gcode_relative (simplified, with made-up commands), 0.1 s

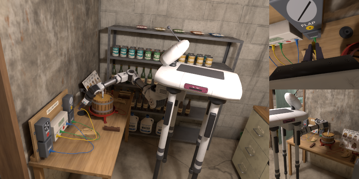R 831 186 203, 55 17 -82, 29 -96 0, 12. Base. Camera -39 1241 993, 33 -85 -41, -92 -39 9

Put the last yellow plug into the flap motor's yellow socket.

G91 G1 X4.9 Y2.2 Z0.0 A0.0 B0.0 C0.0 S0.2
